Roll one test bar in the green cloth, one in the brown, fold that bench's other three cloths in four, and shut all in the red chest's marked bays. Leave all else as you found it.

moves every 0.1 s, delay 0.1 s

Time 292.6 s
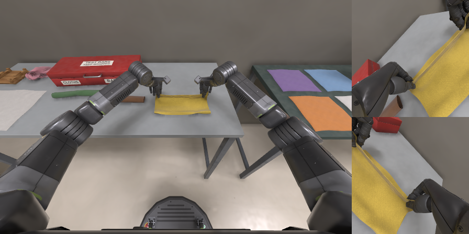C551 R536621388500600499474501596000t513542625i518553626m504551627r487547622l473549610e587585300 L475621388500600498474498403000t516456625i518446627m504451627r488453622l472451609e418583303 E500549

R501513509494500498500 L499513509494499502500
R500512507495500498500 L498513507496499502500
R501512506496500498500 L499512506496500502500
R501510505497500499500 L499510504497500502500
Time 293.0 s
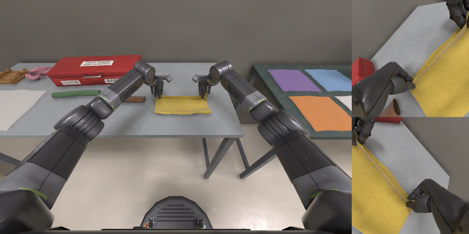C551 R536627392502599489474511596000t513542625i518553626m504551627r487547622l473549610e579583304 L475627392498599489475489404000t516456625i518445627m504450627r488453622l472451609e427581307 E500549

R501508503498500499500 L498508503498500501500
R501504501 L498505501499500501500
hold
R501500499
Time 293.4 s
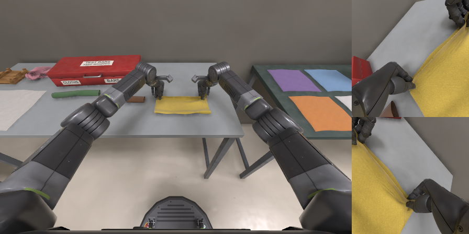C551 R536629393503599487474514595000t513542625i518553626m504551627r487547622l473549610e575582306 L476629393497599486474486404000t516456625i518445627m504450627r488453622l472451609e432580308 E500549

hold
hold
R501500500t504521492i502485495m500493496r500502500l499501500 L498501500t501478491i501518493m501507495r500499500l500499500
R500500502502500500500t503512496i502491497m500496497r500503500l499503500 L500501502502500500500t500488495i502511496m500503497r500497500l500497500
R499500504504500501500t502500499i501503500m500502498r500508500l500507500 L501502505504500499500t499500498i502504498m500498498r500494500l500495500
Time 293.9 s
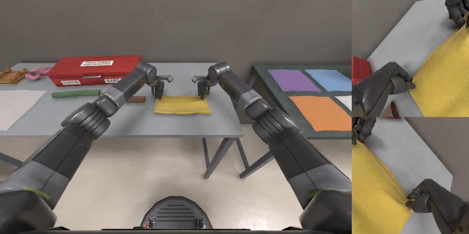C551 R536630394503599487474513596000t514542625i522553626m504552627r487547622l472550609e575582306 L476629394497599487474486404000t516456625i518445627m504450627r488452622l472450609e432580308 E500549

R499500505505500501500t500493499i499508500m500507499r500507500l500511500 L502502506505500499500t499507499i502496500m500494499r500492500l500493500
R499499506506500501500t501496499i499502498m500503499r500506500l500505500 L503500506506500499500t498502499i501502499m500497499r500496500l500496500
R498498505506500502500t500494500i500503499m500504500r500505500l500504500 L503499506506500499500t498504499i501498499m500496500r500496500l500496500
R498498505506500502500i500502499m500503500r500505500l500503500 L501499505506499498500t499504500i501497499m500496500r500496500l500495500
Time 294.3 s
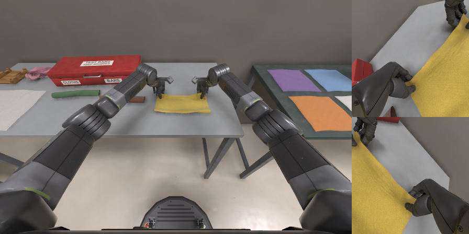C551 R536630397502600495473505596005t515537624i521557625m504556625r487556622l472559609e575583305 L477630397499600494474494404000t515461624i521446626m504446625r488445622l472444609e432581308 E500549

R498497505506500502500t500495500i500505500m500505500r500506500l500505500 L501498505507500498500t500507500i500492499m500494500r500493500
R498497505506500502500t500495500i500505500m500506500r500506500l500506500 L501498505507500498500t500504500i500495500r500495500l500495500e496501499
R498498505506500502500t500494500i500506500m500506500r500506500l500506500 L500498506506500498500t500505500i499494501m500495500r500495500l500495500
R499499506506500501500l500505500 L500498506506500498500t500505500i500496501m500495500r500496500l500494500
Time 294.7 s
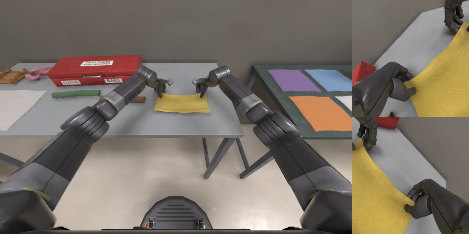C551 R535629400499600503473496596017t515531624i521562625m504562625r487563622l472565609e576585304 L478630400501600503474504403013t515467624i521439625m504439625r488439622l472438609e431582307 E500549

R500499506506500501500t500495500i500505500m500505500r500505500l500504500 L500499505505500499500t500506500i500494500m500494500r500494500l500494500
R500498505505500501500t500495500i500504500m500505500r500505500l500504500 L500498505505500499500l500495500
R500498505505501501500t500495500i500505500m500505500r500505500l500504500 L500499505505500499500t500506500i500495500m500495500r500495500l500496500
R499499504505500501500t500496500i500504500m500504500r500504500l500505500 L499499504505500499500t500506500i500496500m500496500r500496500l500495500
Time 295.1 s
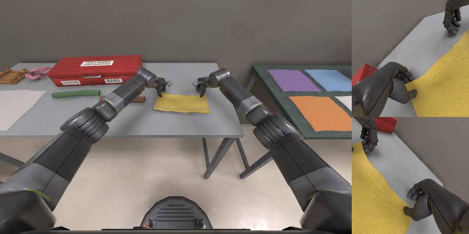C551 R535629403497599511474488596029t515525624i521568625m504569625r487569622l472571610e576586303 L478630404503599511474512404026t515474624i521433625m504433625r488432622l472431609e430583307 E500549

R499499503504500501500t500491500i500508500m500508500r500508500l500509500 L499500503504500499500t500511500i500492500m500491500r500491500l500491500
R500496503504500501500t500491500i500509500m500509500r500509500l500509500 L499497503504500499500t500514499i500490500m500490500r500490500l501490500
R501491502504500502500t500492500 L499492502504500499500t500514499
R502485501504500501500t500496500 L498486501504500498500l500496500
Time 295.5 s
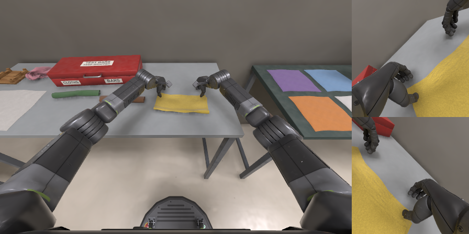C551 R535628405495598518474482595047t515516624i521578625m504578625r487578622l472580610e577588303 L477629406504598517475518405048t515486624i521423625m504423625r488422622l472420609e429584306 E500549

R502480501504500501500t500499500 L497480500504500498500t500500501
R502479500503500501500 L497479500503500499500t500495501
R501483499502500501500 L498483500502500500500
R501490499 L499490500
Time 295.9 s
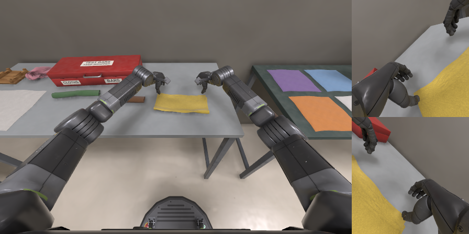C551 R536621406494597523474477594051t515514624i521579625m504580625r487580622l472581610e580587302 L477621407506597522475523406053t515488624i521421625m504421625r488420622l472418609e426583306 E500549

L500496499501500500500t500498500
R500498500 L500498499
hold
hold
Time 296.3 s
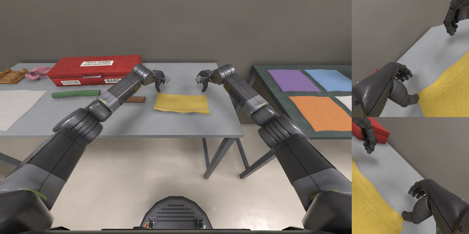C551 R536619407493597523474476594051t515514624i521579625m504580625r487580622l472582610e580586302 L477620407506597523475524406050t515486624i521421625m504421625r488420622l472418609e425583306 E500549

hold
R500499498
R500498497 L499498497
R500498497
R499498497 L500498497
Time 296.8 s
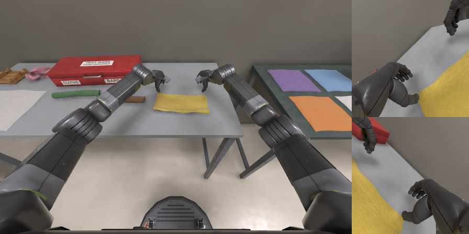C551 R536619406493597523474476594051t515514624i521579625m504580625r487580622l472582610e580586302 L476619406506597523475524406050t515486624i521421625m504421625r488420622l472418609e425583306 E500549

hold
hold
R499499498500499499500t500498500i500502500m500502500r500502500l501502500 L498498498
R498498496500497499500t500497500i500503500m500503500r500503500l501503500e502496501 L496497496
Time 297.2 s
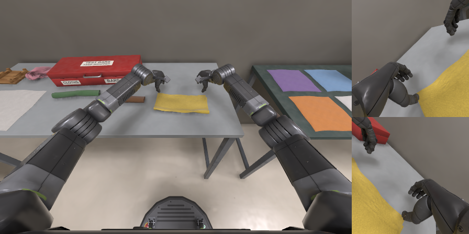C551 R536619406493597523474476594051t515514624i521579625m504580625r487580622l472582610e581586302 L476619406506597523475524406050t515486624i521421625m504421625r488420622l472418609e425583306 E500549

R496497494499495499500t500494500i500506500m500506500r500506500l501504500 L493495494
R495497492499492499500t500498500i500502500m500502500r500502500l500502500 L490493492
R493498490499490498500t501494500i500506500m500506500r500506500l500504500 L486492490
R492498488498488497500t501498500i500502500m500502500r500502500 L484491488
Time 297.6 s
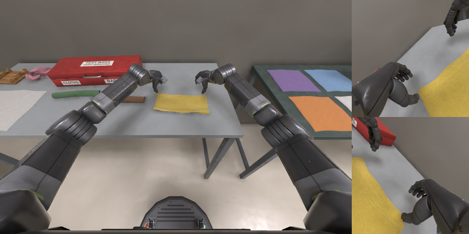C551 R534619403493597521465478591060t514510624i521584625m504584625r487585622l473586610e582585302 L473618404506597523475524406050t515486624i521421625m504421625r488420622l472418609e421584304 E500549

R491498486498486497500t500493500i500507500m500507500r500507500l500507498 L482490486
R490497486498485497500t500498500i500502500m500502500r500502500l500502499 L481490484
R489497485498484496500t500493500i500506500m500506500r500506500l500505498 L479489484
R489497485498483496500t500497500i500502500m500502500r500502500l500502499 L477488483e474496489
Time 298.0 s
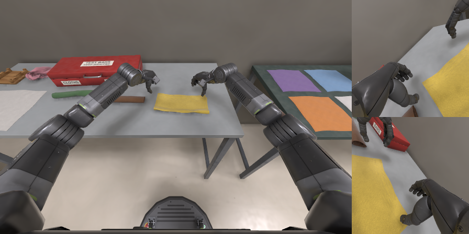C551 R530618398494598517446483582071t515504624i521590625m504590625r487590622l473591608e583585302 L465614398506597523475524406050t515486624i521421625m504421625r488420622l472418609e412584300 E500549

R489498485498483496500t500493500i500507500m500507500r500507500l500506498 L477489482501500500500e473496487
R490498485499483496500t500498500i500502500m500502500r500502500l500502499 L477490482
R490497486499483496500t500493500i500507500m500507500r500507500l500505498 L477490482
R491498488499483496500t500497500i500503500m500503500r500503500l500502499 L477491481
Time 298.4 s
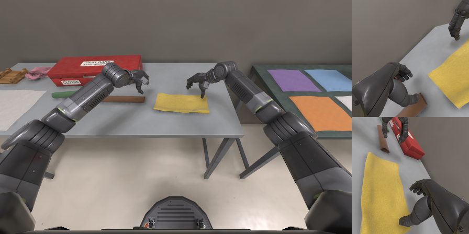C551 R526618391497599514425488565083t515498625i521595625m504596625r487596622l472596606e583583303 L455609391506597525475525407050t515486624i521421625m504421625r488420622l472418609e400583294 E500549

R491498489499484497500t500493499i500506500m500507500r500507500l500506497 L478491481500500499500
R492499490500485497500t500493498i500506499m500508500r500507500l500506497 L479493482
R492500492500485497500i500505499r500506500 L478494481
R493502493500485497500 L477495480501500500500
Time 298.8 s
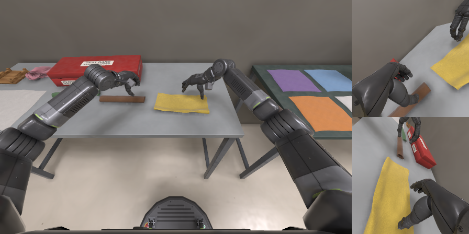C551 R522618387499599513411493545096t515490623i521604625m504605625r487605622l472603603e581582304 L445606383507597525476526407050t515486624i521421625m504421625r488420622l472418609e390582287 E500549

R494505493500484497500 L475495478502500500500
R493507493501483497500 L475495476
R494508494501484497500 L475496476501500499500
R495509495500486498500 L477496478502500499500
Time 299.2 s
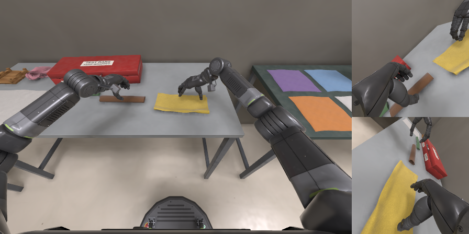C551 R519621385500599514403497522096t515488623i521606624m504606625r487607622l472604602e576581306 L434605373507596527476528407050t515486624i521421625m504421625r488420622l472418609e380580276 E500549

R497510496500489499500 L480497480502500500500
R498510497501493499500 L483497483502500500500
R500510498 L487499485
R501511499500499500500 L490499487501500499500
